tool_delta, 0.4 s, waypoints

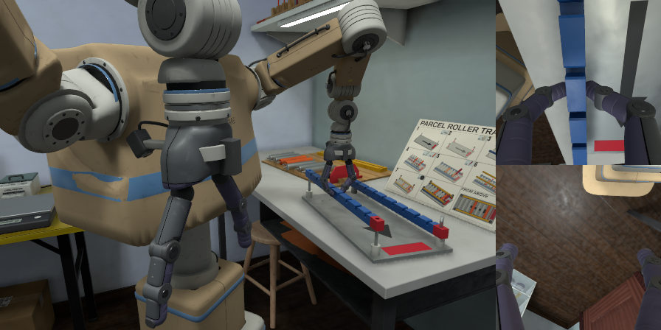R -46 183 309, 0 100 0, 49 0 87, 126, tips 0 -74 146, 0 74 147. L 253 326 942, -2 100 1, 98 2 20, 13, tips 0 13 145, 0 -16 146. Base. Camera 428, -1 24 97, 100 3 0

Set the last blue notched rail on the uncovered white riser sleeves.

R500500500501500500500i500500500 L501500503500498500487t500473485i500540475 B500499500
